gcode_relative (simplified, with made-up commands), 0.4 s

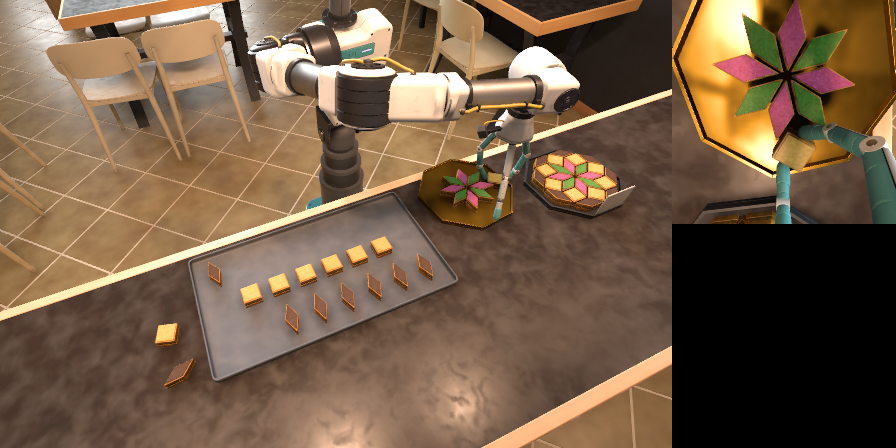R 478 199 26, 0 0 -100, -75 66 0, 114, tips 0 -138 177, 22 12 202, -24 12 202. Base. Camera 950 -452 721, -59 26 -77, 44 90 -4

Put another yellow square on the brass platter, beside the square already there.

G91 G1 X0.0 Y0.0 Z0.0 A0.0 B0.0 C0.0 S120.7
M100 (index) 1.9 1.4 -2.0
M100 (middle) -1.8 1.8 -2.4
